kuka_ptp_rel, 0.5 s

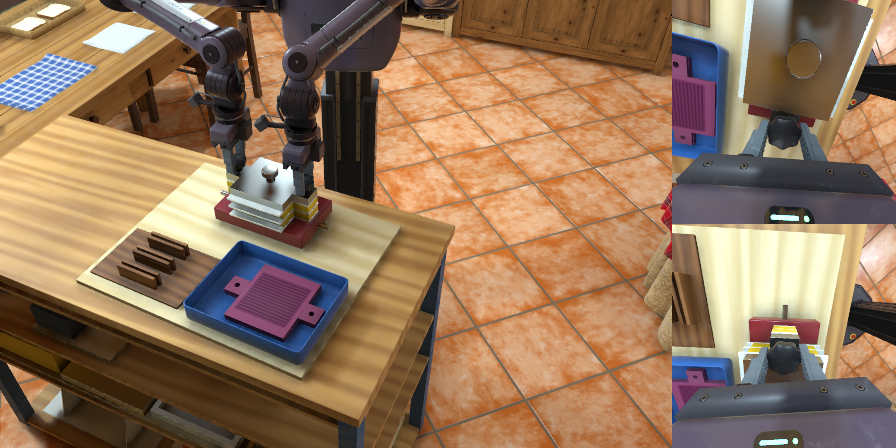R joints 115 53 -119 125 -75 7 82, 389 -219 150, 0 -1 -100, -97 23 0, 42. L joints 124 -6 -130 93 -44 31 -93, 454 -49 150, 0 0 -100, -98 22 0, 42. Torso joints 783. Base. Camera 1584 166 1052, -74 -10 -67, -11 99 -2

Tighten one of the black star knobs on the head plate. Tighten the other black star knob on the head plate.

R: PTP_REL {A1 -0.47, A2 0.03, A3 0.59, A4 -0.21, A5 -0.34, A6 -0.06, A7 55.19}
R: GRIP(31.3)
L: PTP_REL {A1 2.31, A2 -1.84, A3 -2.89, A4 0.42, A5 4.71, A6 1.64, A7 -52.69}
L: GRIP(31.2)
SET_torso({t1 -0.8})
